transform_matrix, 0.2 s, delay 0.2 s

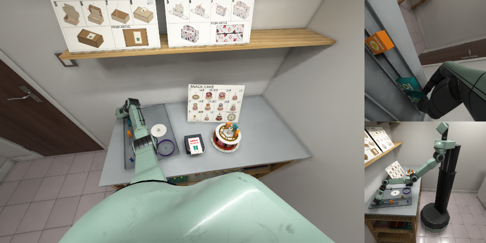R 855 -163 862, 45 -32 -83, 48 87 -8, 3, tips 20 40 148, 21 70 150, 8 52 86, -13 48 76. Base. Head -43 52. Camera 86 -51 1611, 45 -42 -79, -68 -73 0
matrix: -0.756 0.479 0.446 0.855 0.362 0.874 -0.325 -0.163 -0.546 -0.084 -0.834 0.862; gripper: 0.003; thumb: 0.020 0.040 0.148; index: 0.021 0.070 0.150; middle: 0.008 0.052 0.086; ring: -0.013 0.048 0.076
base: 0.000 0.000 0.000
head: -0.749 0.906

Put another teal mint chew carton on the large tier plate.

matrix: -0.712 0.569 0.412 0.806 0.439 0.818 -0.370 -0.197 -0.548 -0.083 -0.833 0.893; gripper: 0.000; thumb: 0.021 0.048 0.146; index: 0.022 0.062 0.147; middle: 0.008 0.052 0.080; ring: -0.013 0.049 0.072
